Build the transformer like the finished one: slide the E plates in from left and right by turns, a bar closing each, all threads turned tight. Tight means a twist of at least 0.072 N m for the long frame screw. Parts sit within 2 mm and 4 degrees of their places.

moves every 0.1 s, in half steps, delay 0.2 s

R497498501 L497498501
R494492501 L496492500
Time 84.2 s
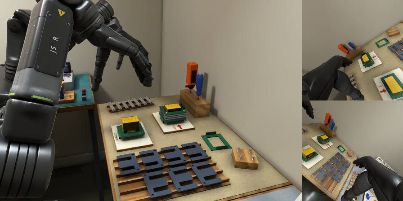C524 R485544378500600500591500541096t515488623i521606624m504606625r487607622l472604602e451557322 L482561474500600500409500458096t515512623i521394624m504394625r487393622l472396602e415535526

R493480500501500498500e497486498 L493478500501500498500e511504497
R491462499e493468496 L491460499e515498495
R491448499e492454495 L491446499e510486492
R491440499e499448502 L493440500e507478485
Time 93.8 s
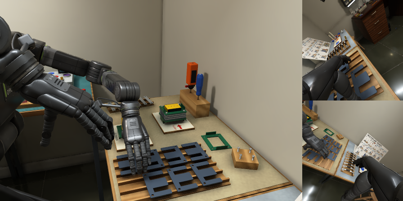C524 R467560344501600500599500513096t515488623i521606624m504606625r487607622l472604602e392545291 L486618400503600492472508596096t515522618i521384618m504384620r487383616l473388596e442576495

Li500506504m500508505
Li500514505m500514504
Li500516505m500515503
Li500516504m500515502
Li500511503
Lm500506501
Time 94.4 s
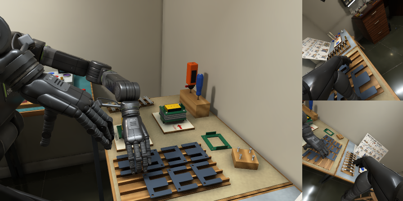C524 R467560344501600500599500513096t515488623i521606624m504606625r487607622l472604602e392545291 L486618400503600492472508596096t515522618i521397623m504397624r487383616l473388596e442576495

hold
Li500501500
hold
hold
L496518502500502500500
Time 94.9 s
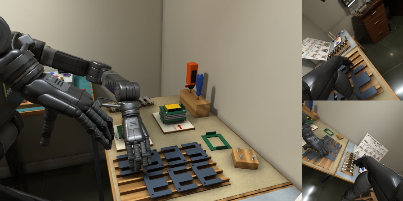C524 R467560344501600500599500513096t515488623i521606624m504606625r487607622l472604602e392545291 L487618400503600492472508596096t515522618i521408626m504406625r487383616l472387596e442576495

L495534504
L496532502
L498516499
hold
hold
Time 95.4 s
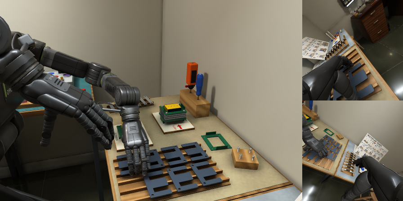C524 R467560344501600500599500513096t515488623i521606624m504606625r487607622l472604602e392545291 L486623400502600492473508596096t515522618i521408626m504406625r487383616l472387596e441579495

hold
Li500507500m500507500
Li500513500m500511500
Li500512500m500511500
Li500514499m500510500
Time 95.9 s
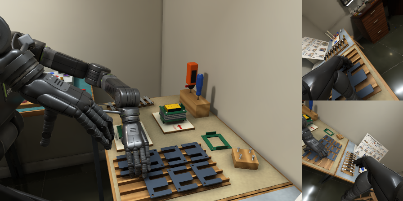C524 R467560344501600500599500513096t515488623i521606624m504606625r487607622l472604602e392545291 L486624399502600492473508596096t515522618i521409626m504408625r487383616l472387596e441579494

L499498502i500514499m500510500
Lm500510500
Li500513498
Lt498498501i499513499m500507499
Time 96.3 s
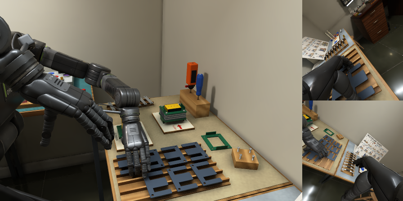C524 R467560344501600500599500513096t515488623i521606624m504606625r487607622l472604602e392545291 L486623399502600492473508596091t516524617i521417626m504417626r487383616l472387596e441579494

hold
hold
L499492502
L499484502
L499476502
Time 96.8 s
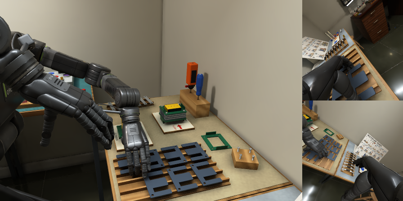C524 R467560344501600500599499513096t515488623i521606624m504606625r487607622l472604602e392545291 L486623399502600492473508596091t516525617i521419626m504419626r487383616l472387596e441579494

L498472503
L497470512500494500500i500496500m500502500
L497464524500486500500m500501500
L495452542500474500500
